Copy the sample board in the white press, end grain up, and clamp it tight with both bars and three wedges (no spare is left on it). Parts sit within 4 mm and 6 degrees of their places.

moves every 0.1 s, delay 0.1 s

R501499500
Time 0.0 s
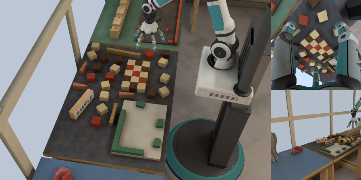C549 R523805620500600500474500403158t500410647i585472647m553573647r447573647l415472647e589679574

Rt500508503i496502502m498497502r503497502l504502502
Rt500537510i482508507m488484507r512485507l518508507
Rt500569507i461516510m475467510r526467510l538517510
Rt500590489i451520507m468457507r533458507l549522507
Rt500577476i454518502m471461502r530462502l545519502
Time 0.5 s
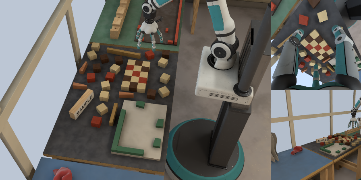C549 R523805620500600500474500403135t500432654i576476651m547565651r454565651l424476651e589679574

Rt500545479i472511499m482476499l528512499
Ri493503500m496495500r504495500l507503499
Rt500505496i498500499m498498499r502498499l502500499
Rt500496503i494500492m496494492r503495492l505499492
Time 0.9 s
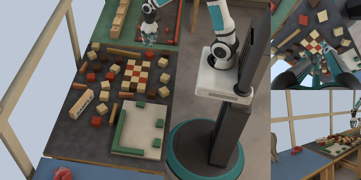C549 R523805620500600500474500403036t500520635i529496656m516524656r485525656l471497656e589679574

Rt500487509i488500474m496493473r503493473l510499475
Rt500483511i497497459m499498459r499497459l504496459
Ri505496464m504505462r496503462l497495464
Ri510496478m502506478r498504479l492495478
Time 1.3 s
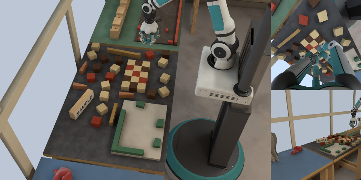C549 R523805620500600500474500403020t500514639i516496632m513515633r487516633l483497632e589679574

Rt500494503m503505491r498503490
Rt500495502i504498497r498503497l496498497
Rt500495502i500500499l500500499
Rt500505495i495501502l505502502
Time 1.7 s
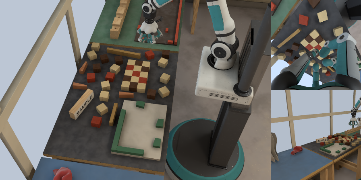C549 R523805620500600500474500403019t500502646i525492610m515521609r485520609l475492610e589679574

Rt500515488l505502502
Rt500516487i495501502l505502502
Rt500513486i495502501l505501501
Rt500509488i496502502l504501502
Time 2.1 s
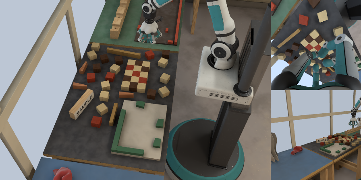C549 R523805620500600500474500403028t500513636i521493612m516522609r484522609l480494611e589679574

Rt500507488i497501502l502501503
Rt500505488i499500503l501500503
Rt500505487i500500504l500500504
Rt500504487i501500504l500500504
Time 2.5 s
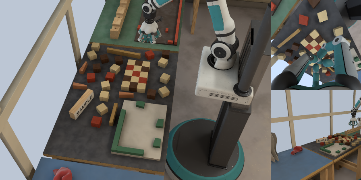C549 R523805620500600500474500403035t500524621i517494614m516522609r484522609l483495615e589679574

Rt500503486i501500504l499500504
Rt500502487i501500504l499500504
Ri501499504l499499504
Ri501499504l498499504
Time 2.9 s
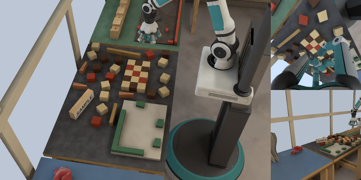C549 R523805620500600500474500403038t500528606i518494619m516522609r484522609l482494619e589679574

Ri501499504l498499504
R502499500i502500504l498500504
Ri502500504l498500504
R502498500i502500504l498500504
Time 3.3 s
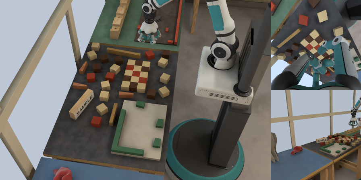C549 R523805620500600500474500403039t500528600i519493624m516522609r484522609l480493624e589679574

R502499500i502499504l498499504
Ri502499504l498499504
Ri502499504l498499504
Ri502499504l498499504 B499499500
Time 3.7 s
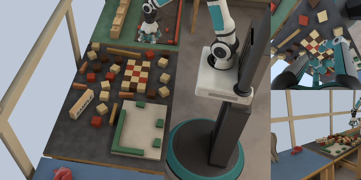C549 R523805620500600500474500403039t500528600i522493630m516522609r484522609l477493630e589679574

Ri502499504l498499503 B497491500
Ri503499503l498499503 B492479500
Ri503499503l497499503 B488468500
Ri503499503l497499503 B487466500
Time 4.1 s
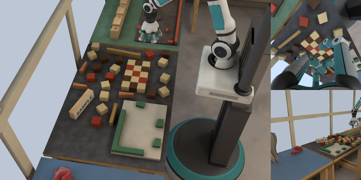C549 R524805621500600501474501403039t500528600i525492634m516522609r484522609l475492634e592679578

Ri503499503l497499503 B489471500
Ri503499503l498499503 B494484500
Ri503499503l498499503
Ri503499503l497499503
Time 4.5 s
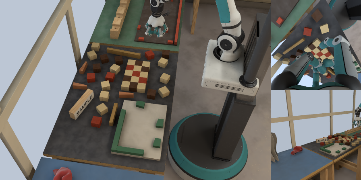C549 R534805635500600500474500403039t500528600i529490638m516522609r484522609l471491638e599679589

Ri503499503l497499503
Ri503499503l497499503
Ri503499503l497499503
Ri503499503l497499503
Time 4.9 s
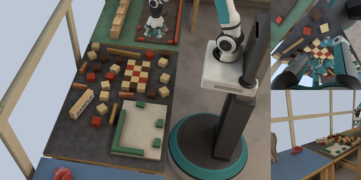C549 R533805633500600500474500403039t500528600i532489641m516522609r484522609l468489641e599679588

Ri503499503l497499503
Ri503499502l496499503
Ri503499502l496499502
hold
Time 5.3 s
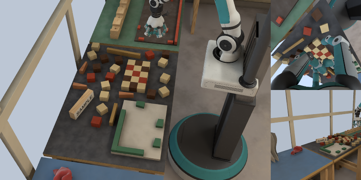C549 R533805633500600500474500403039t500528600i537488645m516522609r484522609l464488645e599679588

R505508498500502500500
R510523495500505500500
R516540492500509500500
R520553490500512501500
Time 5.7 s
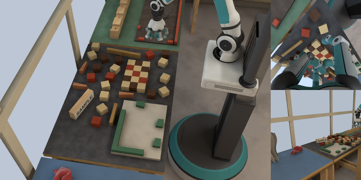C549 R535812632500600500469500405039t500528600i539487647m516522609r484522609l461487646e597679589

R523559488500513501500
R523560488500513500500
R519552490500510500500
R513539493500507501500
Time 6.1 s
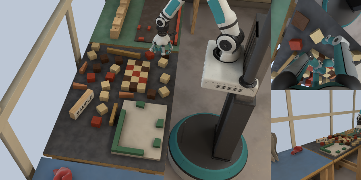C549 R544835627500600500453500412039t500528600i539487647m516522609r484522609l461487646e588686596

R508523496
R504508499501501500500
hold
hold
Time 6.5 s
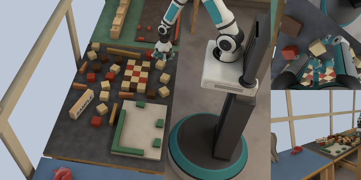C549 R547847626500600500448500415039t500528600i539487647m516522609r484522609l461487646e582691601

hold
hold
R496498497500518500500
R492497493500536500500
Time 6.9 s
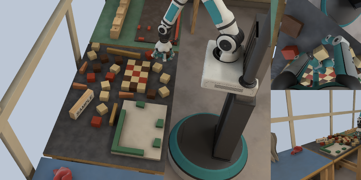C549 R547846625500600500445500417039t500528600i539487647m516522609r484522609l461487646e582691601

R490497491500542500500
R490497492500543500500
R490497493500543501500
R491497492500543501500
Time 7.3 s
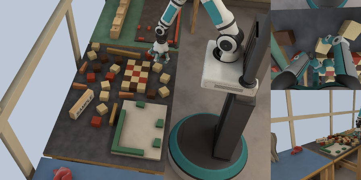C549 R543846622500600500409500459039t500528600i539487647m516522609r484522609l461487646e581691598

R491498492499543500500
R491499492499542500500
R492503493500538500500
R493505494500532500500
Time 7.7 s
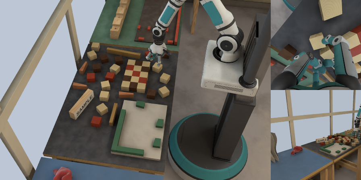C549 R538845619500600500402500522039t500528600i539487647m516522609r484522609l461487646e579692596

R496504497500519500500
hold
hold
hold
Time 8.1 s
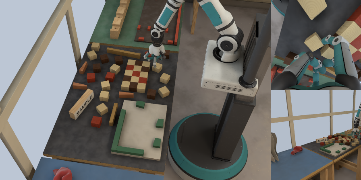C549 R536847617500600500414500551039t500528600i539487647m516522609r484522609l461487646e577693595

R502508500500501501500
R502518500
R501521501
R501517501
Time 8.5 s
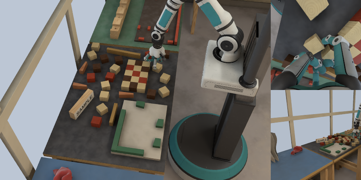C549 R536852617500600500414500551039t500528600i539487647m516522609r484522609l461487646e574696597

R501509500
hold
hold
Ri494502501l507502501
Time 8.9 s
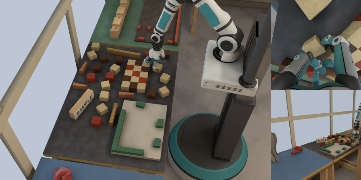C549 R536856617500600500414500551039t500528600i539487647m516522609r484522609l461487646e571699599

Ri495502501l505502502
Ri495502501l505502501
Ri495502501l505502501
Ri494502501l506502501
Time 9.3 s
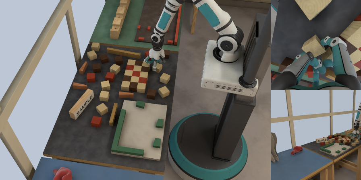C549 R536856617500600500414500551039t500528600i534489648m516522609r484522609l466489648e571699599

Ri494502500l506502500
Ri494502501l507502500
Ri493502500l508502499
Ri492501500l509502499
